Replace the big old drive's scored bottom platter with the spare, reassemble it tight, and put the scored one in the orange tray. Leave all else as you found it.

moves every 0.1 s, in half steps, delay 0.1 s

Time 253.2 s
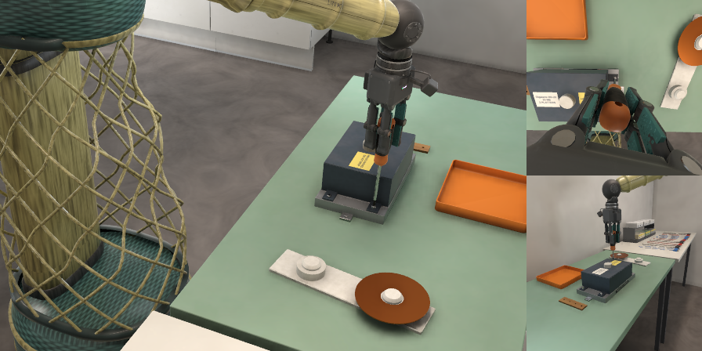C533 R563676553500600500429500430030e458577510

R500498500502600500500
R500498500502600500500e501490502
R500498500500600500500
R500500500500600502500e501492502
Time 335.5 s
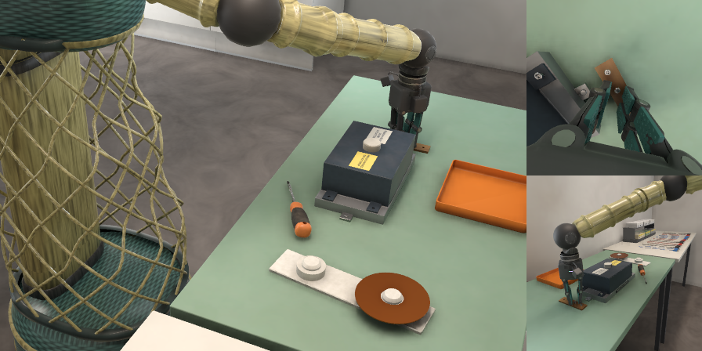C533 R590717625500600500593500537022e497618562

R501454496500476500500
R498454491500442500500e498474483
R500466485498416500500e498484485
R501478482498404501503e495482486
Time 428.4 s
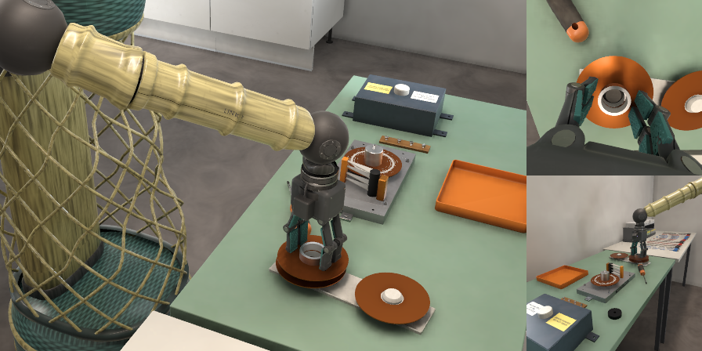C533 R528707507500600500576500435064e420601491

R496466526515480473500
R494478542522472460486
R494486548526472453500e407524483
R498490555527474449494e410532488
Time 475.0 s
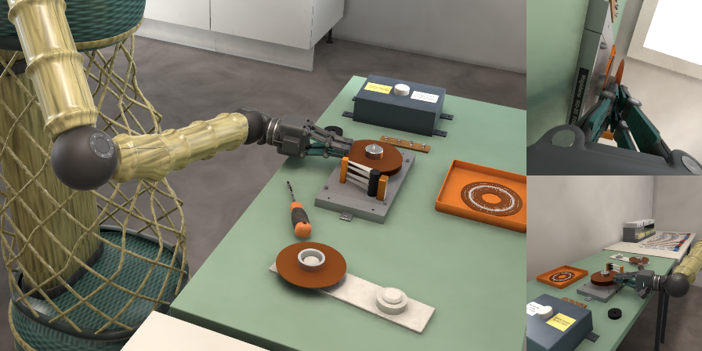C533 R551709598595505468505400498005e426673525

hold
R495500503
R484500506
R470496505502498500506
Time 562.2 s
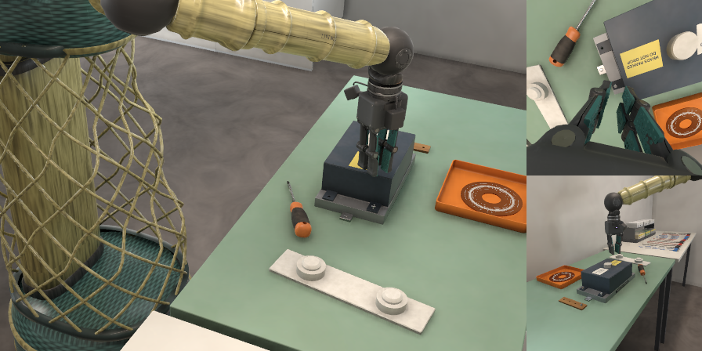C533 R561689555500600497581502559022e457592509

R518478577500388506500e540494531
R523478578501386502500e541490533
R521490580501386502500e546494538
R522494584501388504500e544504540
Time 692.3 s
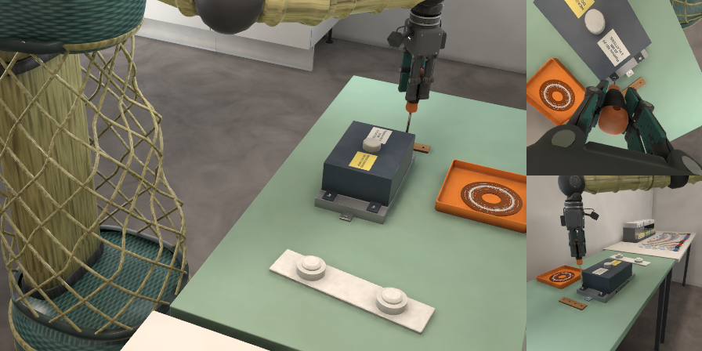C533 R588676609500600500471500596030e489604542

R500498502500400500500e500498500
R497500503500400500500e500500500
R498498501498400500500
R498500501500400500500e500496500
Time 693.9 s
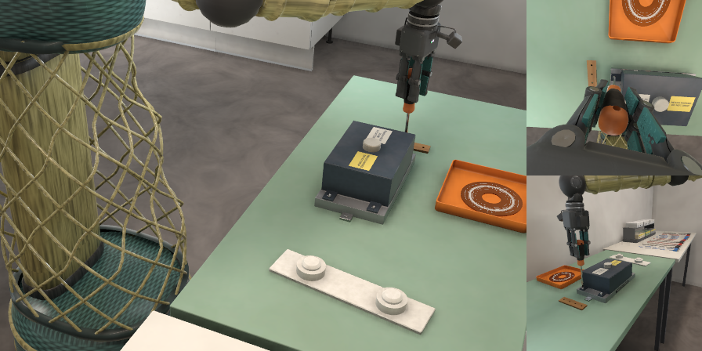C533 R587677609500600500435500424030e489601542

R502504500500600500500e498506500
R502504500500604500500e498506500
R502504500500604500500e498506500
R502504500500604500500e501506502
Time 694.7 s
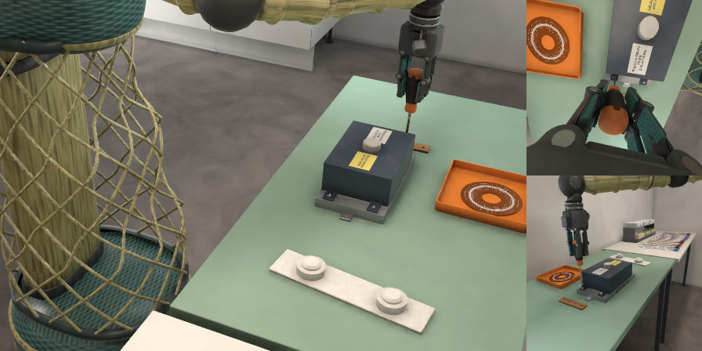C533 R588677609500600500421500561030e489603542

R500504498500604500500e501512502
R500504498500604502500
R500504498500604502500e500508502
R500504498500604500500
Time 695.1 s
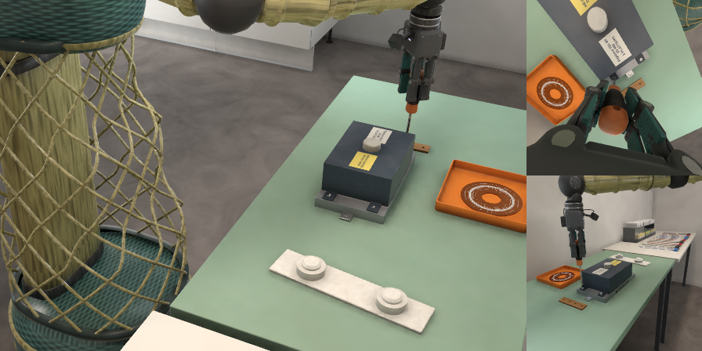C533 R588677609500600500485500599030e489604542

R500504498500604500500e500506500
R499504498500604502500e498510500
R498504500500604502500e501510502
R498504500500604502500e496512499
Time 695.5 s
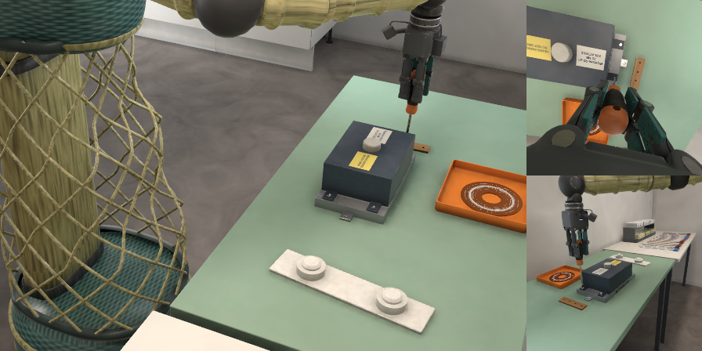C533 R588677609500600500558500581030e489606542

R498504500500604502500
R496504499500604502500e498508500
R496504499500604502500e498512500
R496504501500604502500e496516499
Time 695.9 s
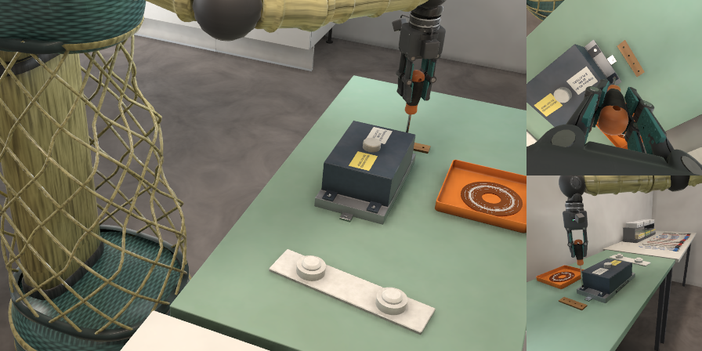C533 R588677608500600500599500517030e488607542

R498504501500604502500
R498504501500598502500e500510502
R498504501500564502500
hold
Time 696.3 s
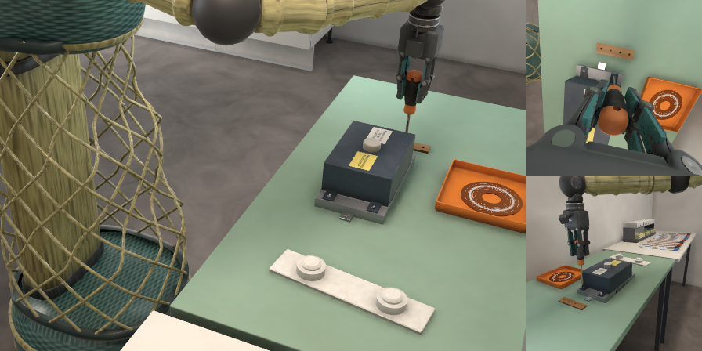C533 R587677608500600500585500448030e488609542

R500504500502506500500
hold
R500504502500500500500
R500502502
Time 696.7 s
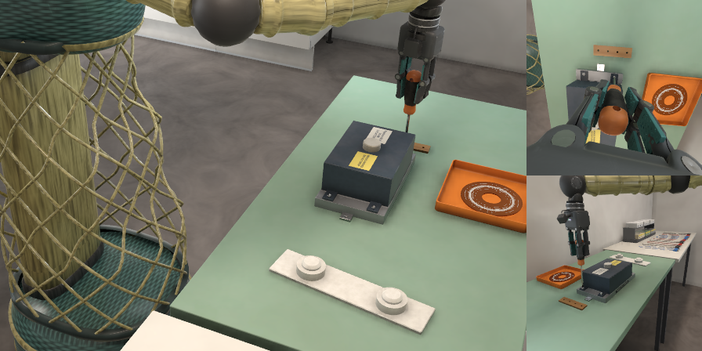C533 R587677608500600500582500443030e488610542

R500498502
R500494502500496500500
R500494500500466500500e500496500
R500496500500428500500e500496500
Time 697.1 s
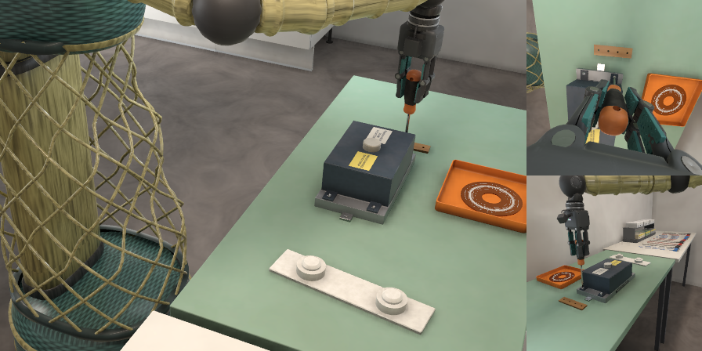C533 R587676608500600500585500447030e488609542

R502500500500408500500
R502500500500402500500e505492503
R502498500500400500500e503498503
R501498502500400500500
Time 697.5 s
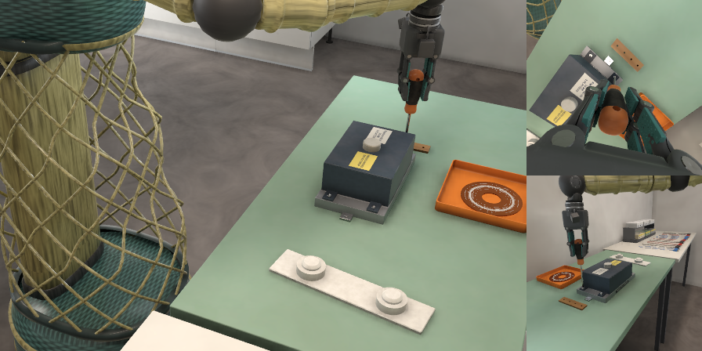C533 R588676608500600500599500514030e488608542

R501498502500400500500e503490503
R501498502500400500500e503494503
R500502502500400500500e500496500
R500500502500400500500e500496500
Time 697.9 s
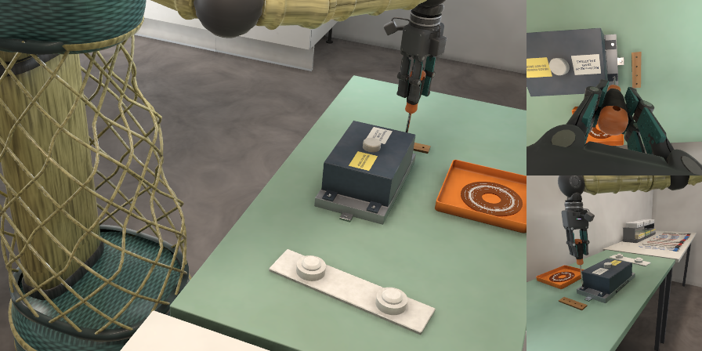C533 R588676609500600500562500578030e489606542

R500500502500400500500e500494500
R500500502498400500500e500492500
R500500502498400500500e500492500
R500498502498400500500e500494500
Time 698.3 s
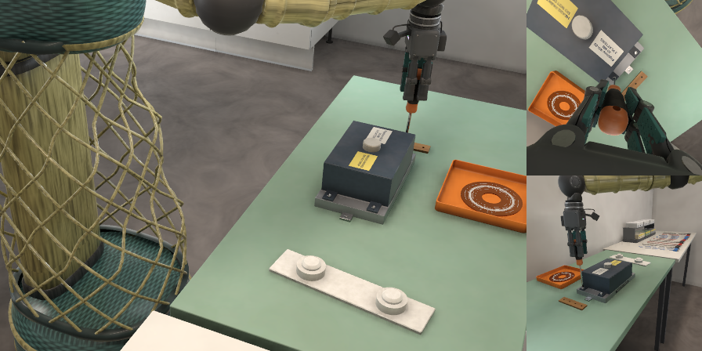C533 R588676609500600500492500600030e489605542

R500498502500398500500e500496500
R500498502500400500500e500496500
R498498501500400500500
R498500501498400500500e500496500
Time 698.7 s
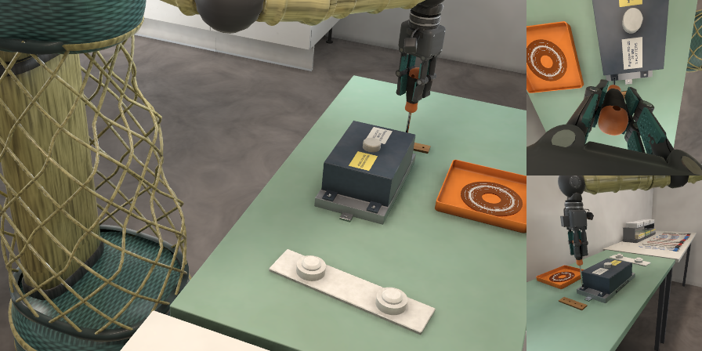C533 R588676609500600500425500566030e489604542

R498500501500400500500
R498500501500400500500e499496498
R498498500500400500500e499498498
R498500500500400500500e499498498
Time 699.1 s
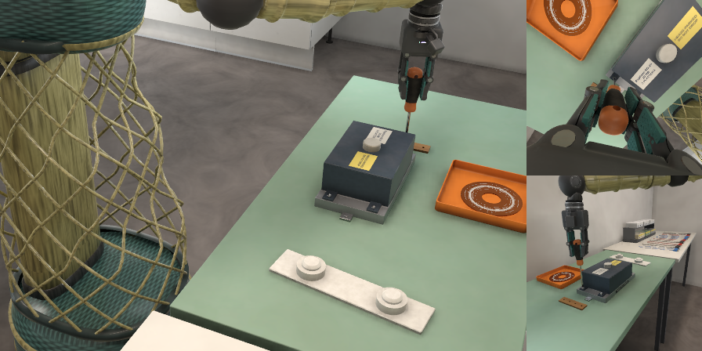C533 R588676609500600500400500496030e489602542

R498498500500400500500e499494498
R498498500500400500500e497500497
R498498500500402500500
R500504500500428500500e500496500
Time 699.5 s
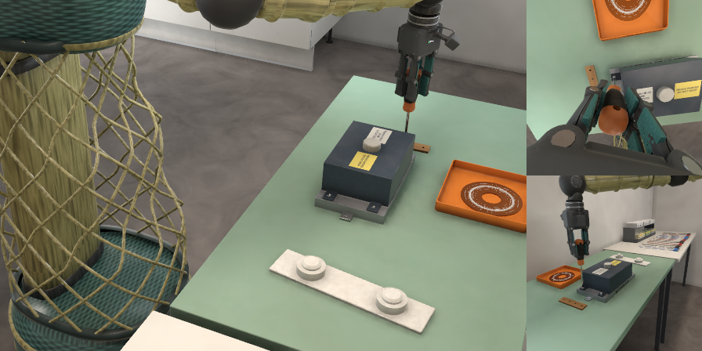C533 R587676609500600500430500428030e489602542

R500506500500462500500
R500506500500500500500
R500504500500534500500e498508500
R500504502500566500500
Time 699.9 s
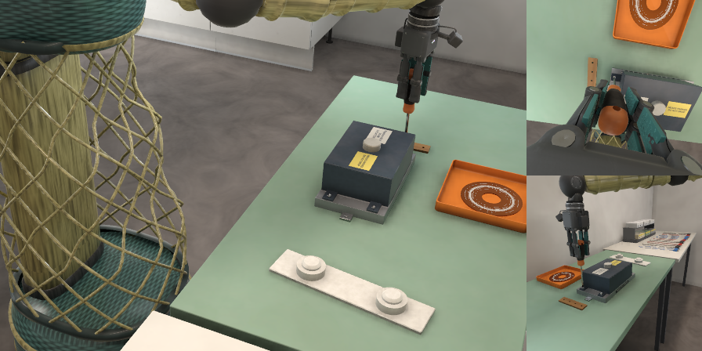C533 R587677609500600501445500417030e489601542

R501504502500590500500e498506500
R501504502500600500500e501510502
R502504500500602500500e501510502
R502504500500604500500
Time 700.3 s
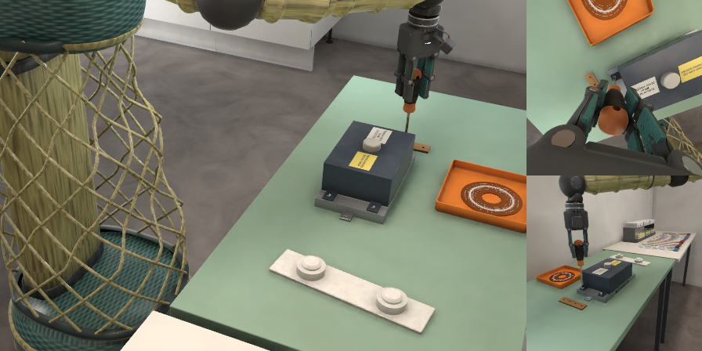C533 R587677609500600500405500468030e489603542

R502504500500604500500e501506502
R502504500500604500500e501510502
R500504500500602500500e500506500
R500504498500602500500e500506500
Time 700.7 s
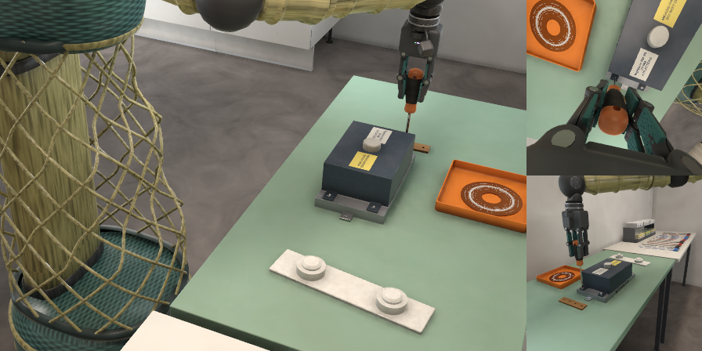C533 R588677609500600500410500543030e489603542

R500504498500604502500e500510502
R500504498500602502500e500510502
R500504498500602502500
R500504498500602500500e500504500
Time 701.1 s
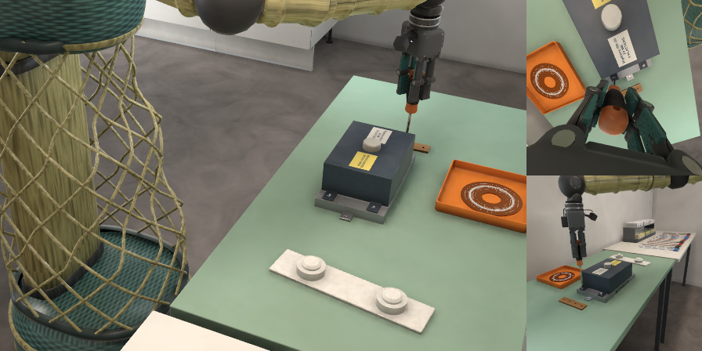C533 R588677609500600500465500594030e489605542

R500504498500604500500e498510500
R500504498500604500500e501512502
R500504498500604502500e500510502
R498504500500602502500e496512499
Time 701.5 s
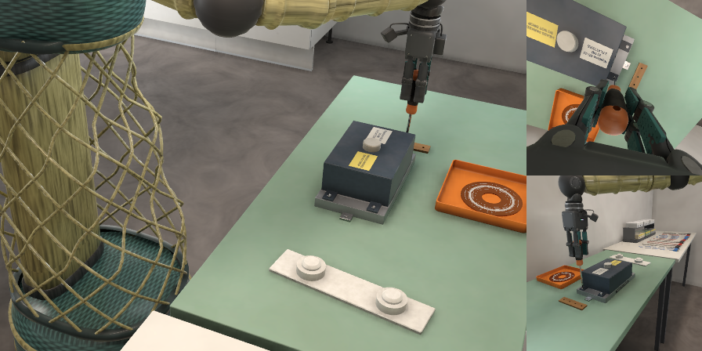C533 R588677609500600500541500591030e489606542

R498504500500602500500
R496504499500602500500e500510500
R498504500500604502500
R498504500500602502500e500512502
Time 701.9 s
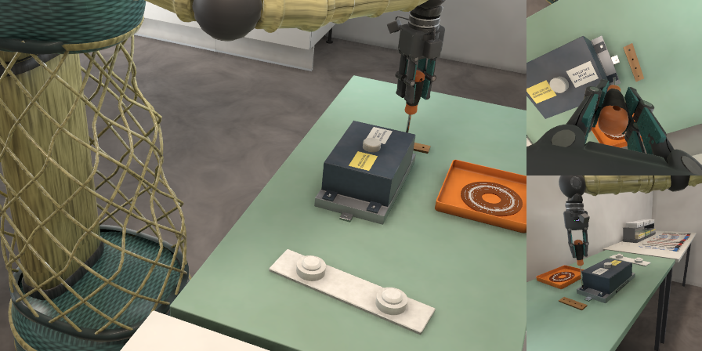C533 R588677609501600500593500537030e488607542

R498504500500602502500e498516501
R498504501500602500500
R498504501502600500500e498512500
R498504501500568500500
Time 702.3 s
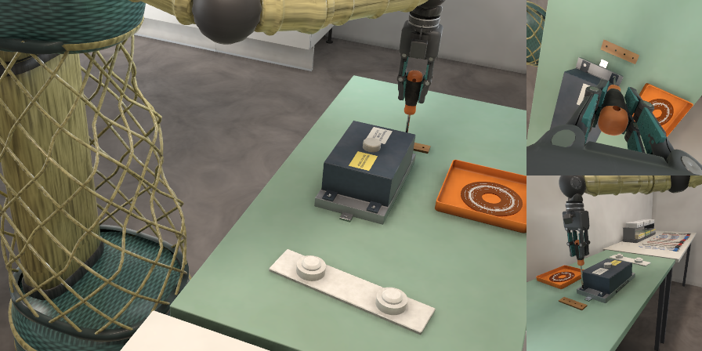C533 R588677608500600500592500462030e488609542

R500504500500528500500
R500504500
hold
hold
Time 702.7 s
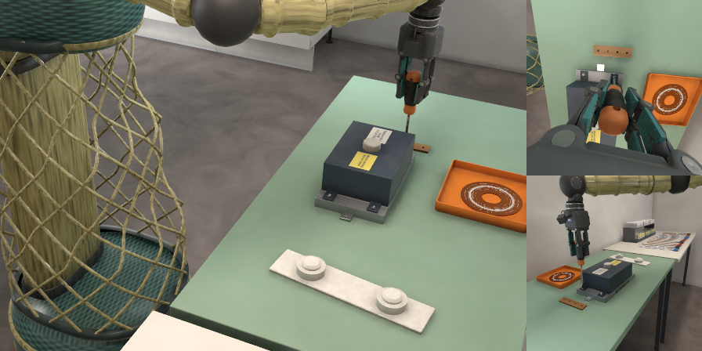C533 R587677608500600500582500443030e488610542

R500500500
R500494500500496500500
R500494500500468500500e502496500
R502496500500432500500e503496503
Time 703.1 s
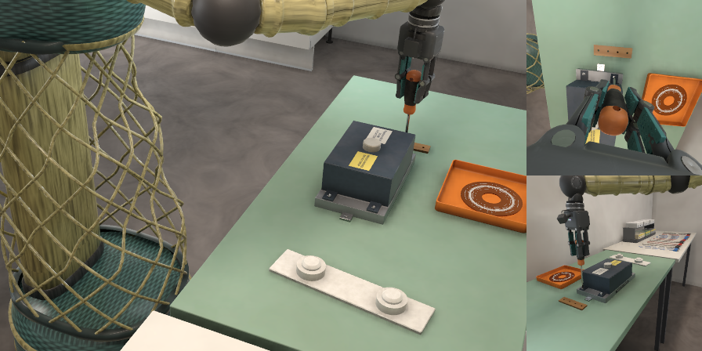C533 R587677608500600500585500447030e488610542

R501500502500412500500e503494503
R501498502500406500500e500494500
R500498500500406500500
R500498500500408500500e502492500
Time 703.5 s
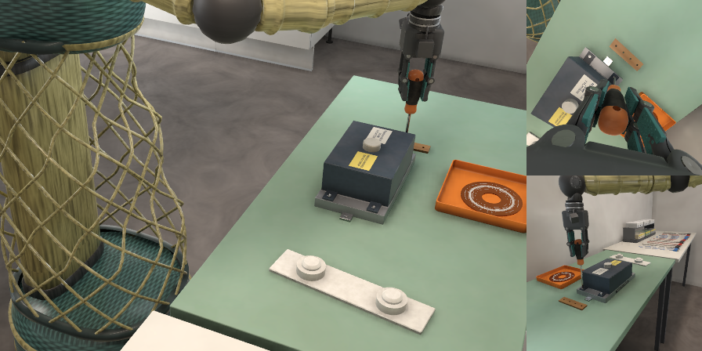C533 R588677608500600500600500509030e488609542

R502498500500408500500
R501500502500406500500e503492503
R501500502498408500500e501498502
R500500502498408500500
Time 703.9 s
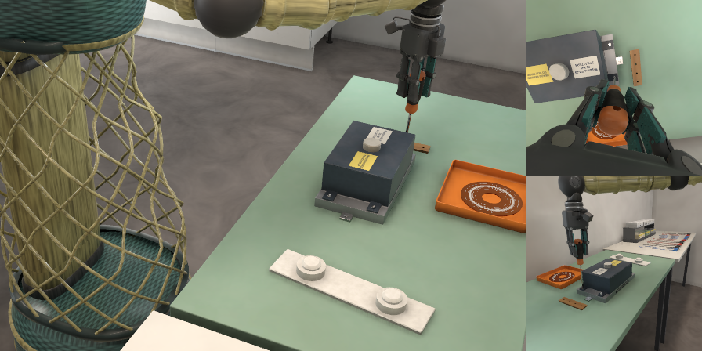C533 R588676608500600500570500572030e489606542

R500500502500406500500e500496500
R500500502500406500500
R500500502500408500500e500496500
R500498502500408500500e500498500
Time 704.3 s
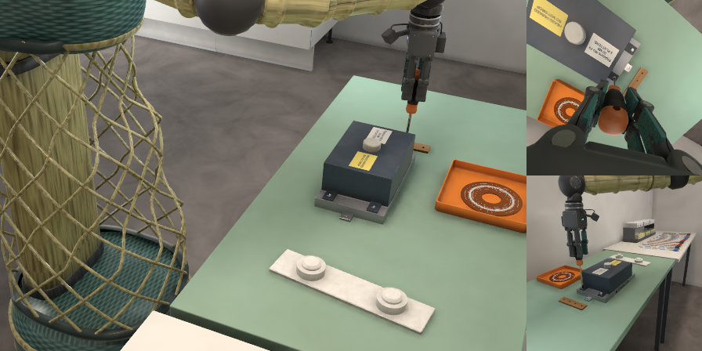C533 R588677609500600500507500600030e489605542

R500498502500408500500e500498500
R500498502500406500500
R500498502500406500500e500496500
R500498502498410500500
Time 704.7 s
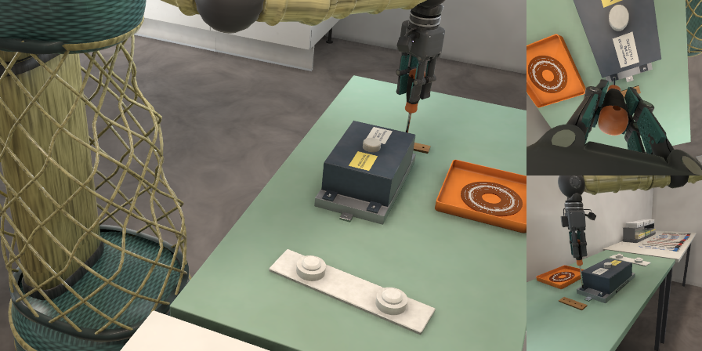C533 R588677609500600500440500580030e489604542

R498504501498434500500e500500500
R498506501500464500500
R500508500500500500500
R500504498500532500500
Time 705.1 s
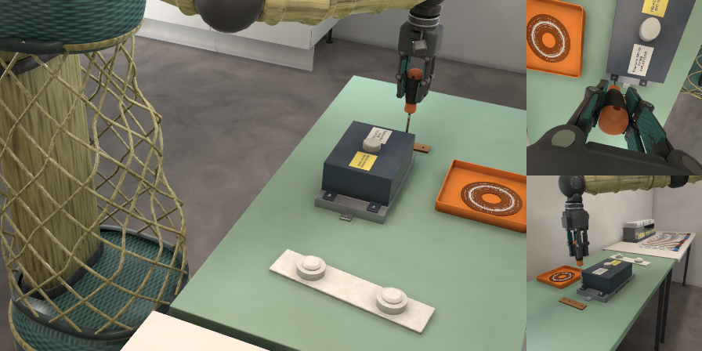C533 R588677609500600500413500550030e489604542

R500504500500560500500e500504500
R500504500500578500500e498512500
R502504499500584500500
R502504499500586500500e500510502
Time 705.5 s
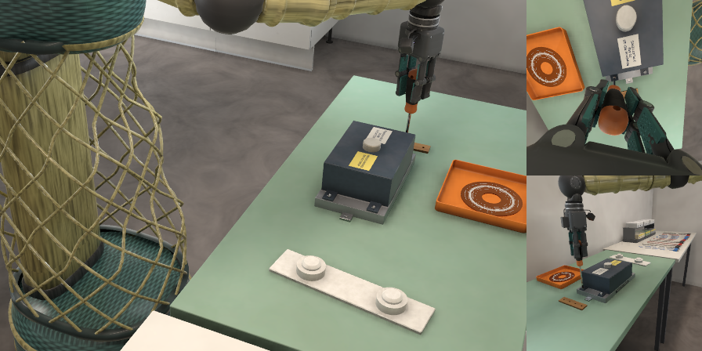C533 R588677609500600500445500584030e489604542

R500504498500586500500
R500504498500586500500e500504500
R500504498500588500500e498510500
R500504498500586500500
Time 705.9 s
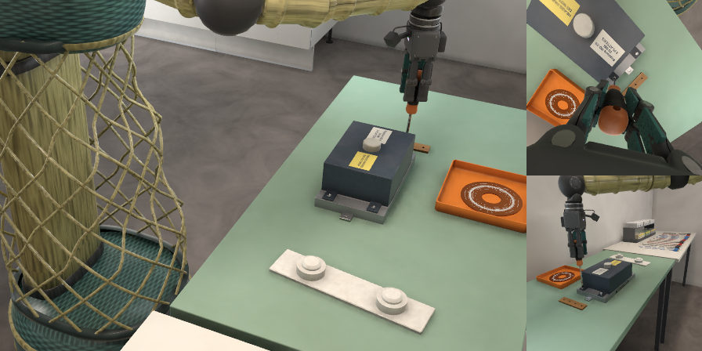C533 R588677609500600500506500600030e489605542

R499504498500578500500e500508500
R498504500500568502500
R498504500500562502500e501504502
R498504500500560502500
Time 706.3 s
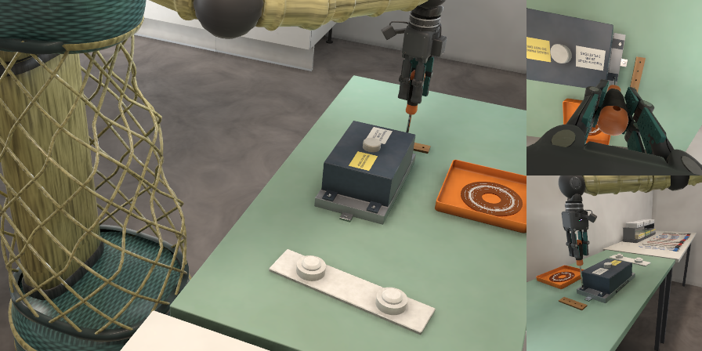C533 R588677609500600500557500582030e489606542

R498504500500560500500e498512500
R498504500500560500500
R498504500500562502500
R498504500500562502500e500510502
